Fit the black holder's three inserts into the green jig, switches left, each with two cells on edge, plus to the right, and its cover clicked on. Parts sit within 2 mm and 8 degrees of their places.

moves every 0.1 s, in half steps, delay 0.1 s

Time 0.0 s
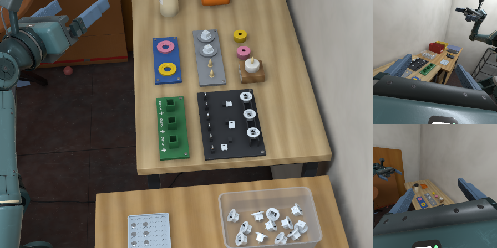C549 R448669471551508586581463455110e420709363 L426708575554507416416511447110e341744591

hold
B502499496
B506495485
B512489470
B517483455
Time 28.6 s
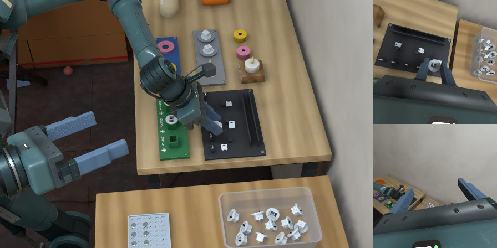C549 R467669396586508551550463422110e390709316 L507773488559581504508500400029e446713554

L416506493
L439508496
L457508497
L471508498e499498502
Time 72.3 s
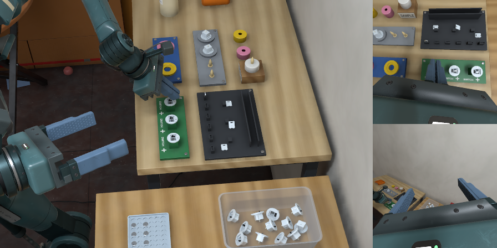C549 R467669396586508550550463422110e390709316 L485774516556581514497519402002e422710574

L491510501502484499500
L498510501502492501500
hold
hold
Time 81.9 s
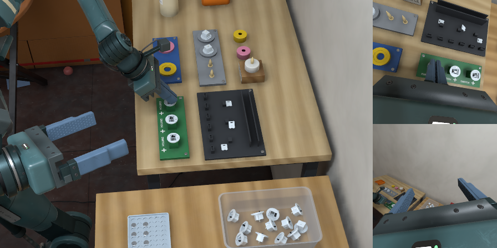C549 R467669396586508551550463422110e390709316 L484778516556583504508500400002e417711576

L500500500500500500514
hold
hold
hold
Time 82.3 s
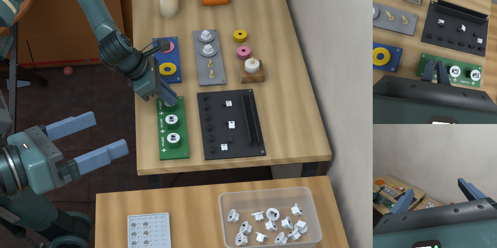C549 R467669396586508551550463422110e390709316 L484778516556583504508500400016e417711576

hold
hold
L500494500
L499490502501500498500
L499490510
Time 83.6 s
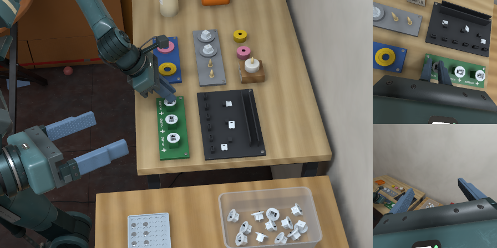C549 R467669396586508551550463422110e390709316 L483779520557582504508500400016e414710578

hold
hold
L511490499499500504509
L525478499499500510500
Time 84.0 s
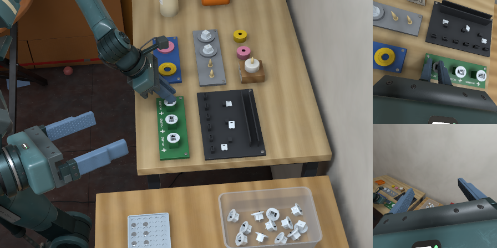C549 R467669396586508551550463422110e390709316 L483779520557582504508500400016e414710578

L560478502499500523500
L587488502498500533500
L607498499497500539500e595498448
L605504499497500539500
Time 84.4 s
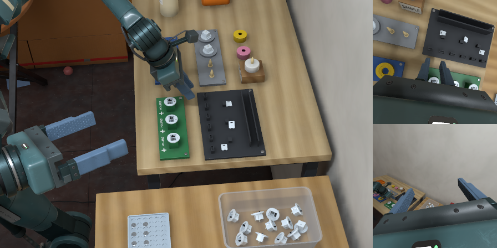C549 R467669396586508550550463422110e390709316 L497776520541591504508500400025e423710574

L596510500498500535500
L580516499497500530500
L558522501497500522500
L539524502500498515500
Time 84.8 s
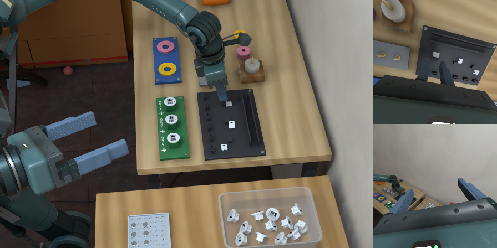C549 R467669396586508550550463422110e390709316 L516778519518598501507500400025e442711560

L520524504
L508520502
L501512502500500500500
hold
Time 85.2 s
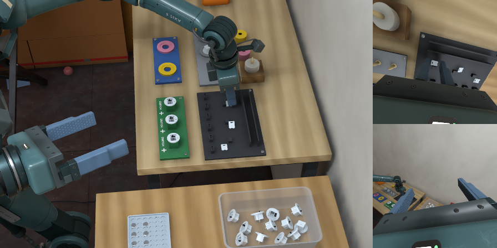C549 R467669396586508551550463422110e390709316 L520783520513599501508500400025e447713553

L500500500
hold
L500502500
L500512500
L500520500
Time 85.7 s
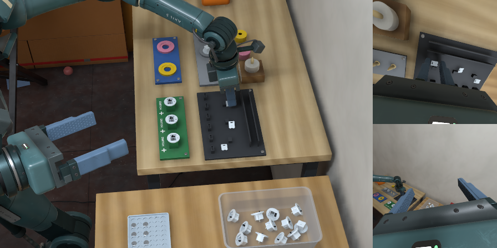C549 R467669396586508551550463422110e390709316 L520783520513599501508500400025e447713553

L500518500
L500510500
hold
hold
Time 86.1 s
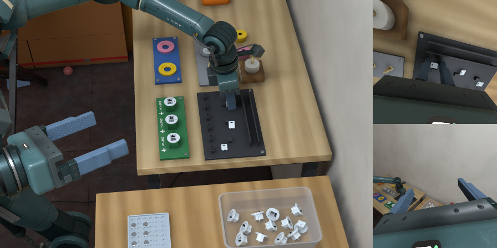C549 R467669396586508551550463422110e390709316 L520786519513599501508500400025e447714552

L500500500500500500489
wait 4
L500500500500500500495
hold
hold
L496480501
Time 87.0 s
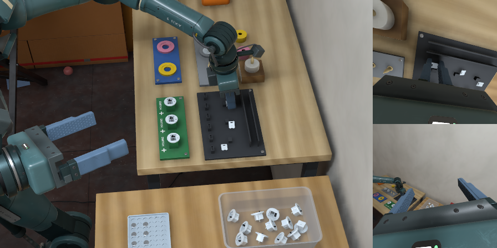C549 R467669396586508551550463422110e390709316 L520786519513599501508500400017e447715552

L487458500
L455448497501500504500
L421454491500500508500
L397470489499500510500
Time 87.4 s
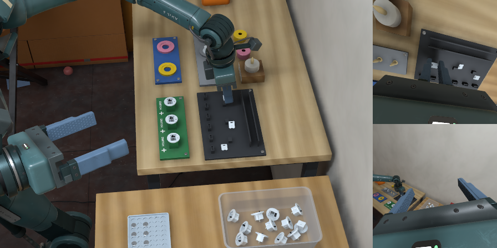C549 R467669396586508551550463422110e390709316 L516779519513599502508501400018e445712556

L390484491498500512500
L396496491498500512500
L411504491499500510500e463490531
L433506492500500508500
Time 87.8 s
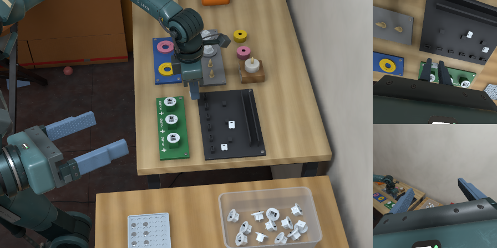C549 R467669396586508551550463422110e390709316 L495775518506600501508501400017e435709566

L453508496
L470512497499500504500
L484512499
L494508500
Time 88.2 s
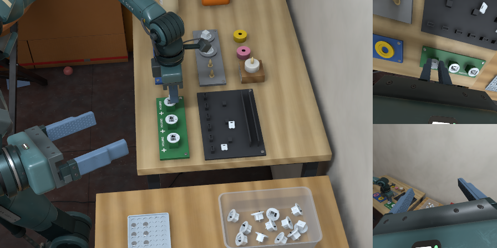C549 R467669396586508551550463422110e390709316 L484777517502600501508501400017e431708569

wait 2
L500500500
hold
L500504500
L500506500
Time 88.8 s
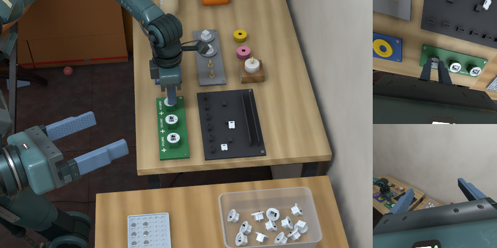C549 R467669396586508551550463422110e390709316 L483778517502600500508500400017e430709569

L500508500
L500506500
L499504502
L500502506
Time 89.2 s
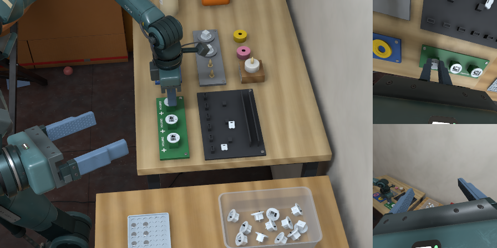C549 R467669396586508551550463422110e390709316 L483779517502600501508500400017e431709569

hold
L501502502
L502502501
L504502501
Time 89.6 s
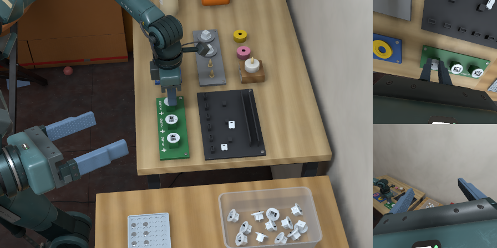C549 R467669396586508551550463422110e390709316 L483780517502600500508500400017e430709570

L504502501
L502502501
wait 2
L500502500502502501510
L502502501502502501507
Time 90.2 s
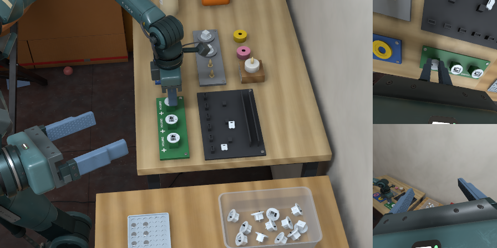C549 R467669396586508551550463422110e390709316 L483780517501600500508500400017e430709569

L501504498500500500500
L501504498
L500500500
L500494500499500504500
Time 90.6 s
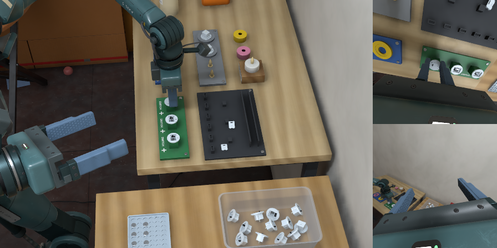C549 R467669396586508551550463422110e390709316 L483780517501600501507501400024e431709569

L497492503
L492494512
L488498517
L491502516
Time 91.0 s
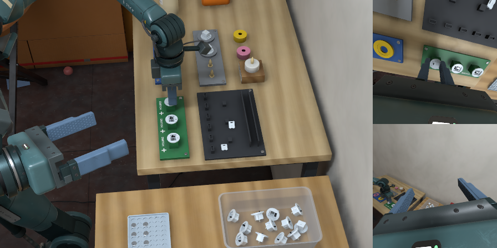C549 R467669396586508550550463422110e390709316 L483779518499600500507500400024e430709570

L495506509
L499508504
L500510500
L500514500
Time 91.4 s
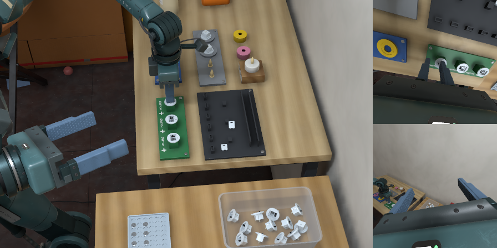C549 R467669396586508551550463422110e390709316 L481779520500600500507500400024e428709571

L500518500
L500522500
L500522500
hold
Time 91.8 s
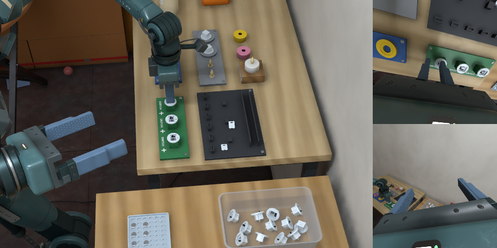C549 R466669396586508551550463422110e390709316 L481780520500600500507500400024e428709571

hold
L502504501502498501496
L507488498502490501500
L527482487502470501500
L547482475502448501500
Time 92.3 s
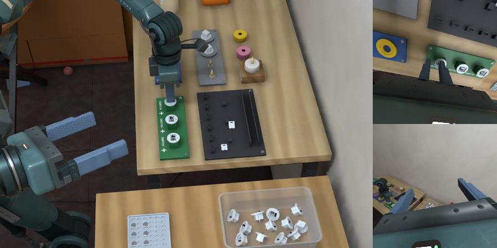C549 R467669396586508550550463422110e390709316 L482779520499600500510500400020e428709571

L559490470500434500500
L562494469500430500500e550502459
L560498468501430498500e549502456
L559500466501430498500e548504454
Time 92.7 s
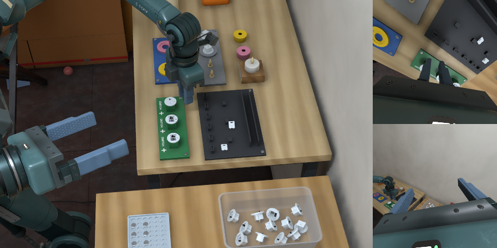C549 R467669396586508550550463422110e390709316 L493777515499600500550501414020e438710564

L561502466500430500500
L561502466500430500500
L559504466501430498500
L554508466501432498500
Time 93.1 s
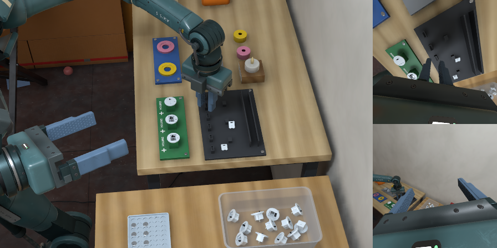C549 R467669396586508550550463422110e390709316 L505777508499600500586501449020e447711553

L549510471500440500500
L541512475500448500500
L531514480501462498500
L523514486501472498500
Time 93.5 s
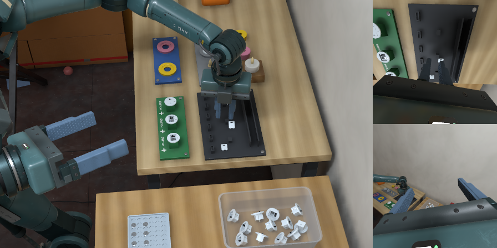C549 R467669396586508550550463422110e390709316 L516779501498600500600502490020e454713542

L513516491500484500500
L506516495
L501512498
hold
